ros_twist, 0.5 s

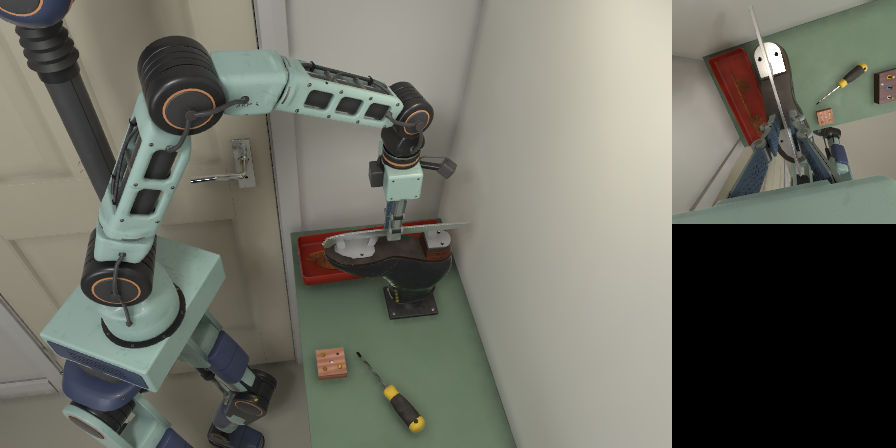R 406 309 1068, 0 0 -100, 46 -89 0, 18. Base. Camera 542 -382 1891, -22 61 -76, 94 34 0

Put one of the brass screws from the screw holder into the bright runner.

twist: {linear: {x: -0.005, y: 0.003, z: 0.038}, angular: {x: 0.00, y: 0.00, z: 0.00}}
gripper: {position: 0.018}
cmd_vel: {linear: {x: 0.000, y: 0.000}, angular: {z: 0.000}}
